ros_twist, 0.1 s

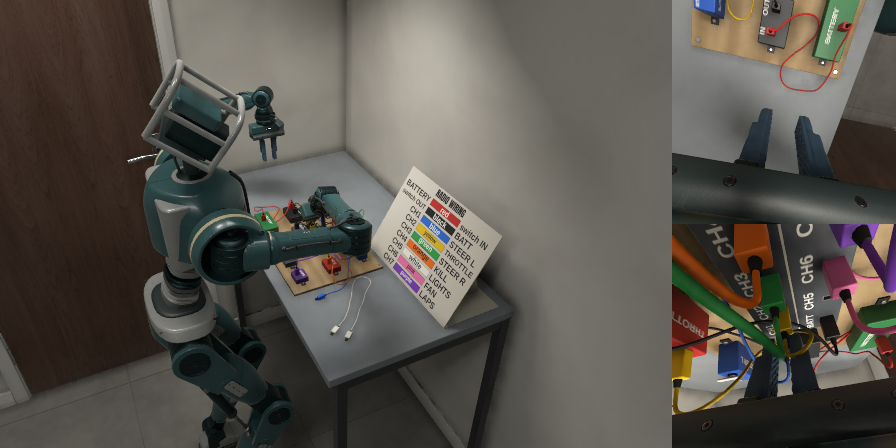R 414 164 64, 0 63 -78, -100 0 0, 13. L 360 390 205, -1 -10 -99, -100 1 1, 25. Base. Camera -169 -1259 1109, 35 74 -57, 90 -43 -1

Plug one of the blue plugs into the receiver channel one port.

right_twist: {linear: {x: -0.048, y: 0.026, z: 0.009}, angular: {x: 0.00, y: 0.00, z: 0.00}}
right_gripper: {position: 0.000}
left_twist: {linear: {x: 0.000, y: 0.000, z: 0.000}, angular: {x: 0.00, y: 0.00, z: 0.00}}
left_gripper: {position: 0.025}
cmd_vel: {linear: {x: 0.000, y: 0.000}, angular: {z: 0.00}}
